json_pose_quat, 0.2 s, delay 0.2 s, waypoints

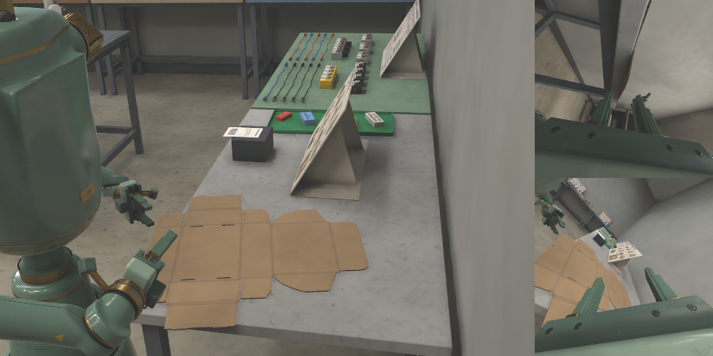R 401 -195 194, 13 99 5, 44 -10 89, 71. L 170 234 4, 75 -66 -1, 1 0 100, 39. Base. Camera 806 -1053 805, -20 87 -45, 98 21 -4
{"right": {"position": [0.401, -0.195, 0.194], "rotation": [0.124, -0.203, -0.660, -0.713], "gripper": 0.071}, "left": {"position": [0.170, 0.234, 0.004], "rotation": [0.641, 0.646, 0.297, 0.288], "gripper": 0.039}, "base": [0.000, 0.000, 0.000]}

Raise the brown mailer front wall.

{"left": {"position": [0.203, 0.204, 0.003], "rotation": [0.640, 0.649, 0.297, 0.286], "gripper": 0.036}}
